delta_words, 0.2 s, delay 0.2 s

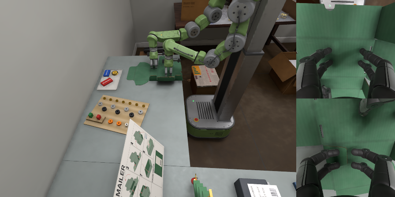R -13 831 1134, -1 99 -13, -7 -14 -99, 25, tips 18 -21 130, 18 21 130, -18 21 130, -18 -22 131. L 98 834 1040, -1 100 0, -7 0 -100, 69, tips 19 43 146, 18 -43 146, -18 -43 147, -18 43 147. Base. Camera 852, -6 73 68, 100 8 0

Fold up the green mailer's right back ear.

R left 1 down 3 near 2 tipaway 0 open 1t500500500i500500500m500500500r500500500 L right 2 down 11 near 1 tipright 1 open 9t500500500i500492502m500500499r500497501 B500500500
